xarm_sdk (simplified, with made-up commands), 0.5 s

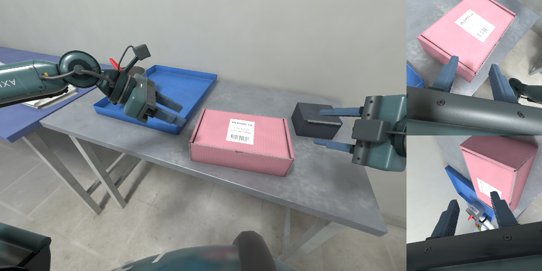R 442 -163 191, 68 50 -54, -62 0 -78, 50. L 445 162 171, 35 -72 -61, -90 -43 0, 50. Base. Camera 110 19 428, 72 17 -68, 23 -97 0
right.set_servo_cartesian([442.3, -162.7, 191.4, -124.4, 18.0, -65.9])
right.set_gripper_position(388)
left.set_servo_cartesian([445.2, 161.6, 170.6, -179.7, -52.8, -64.5])
left.set_gripper_position(384)
base.move(0.0, 0.0, 0.0)

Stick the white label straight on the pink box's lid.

finish()
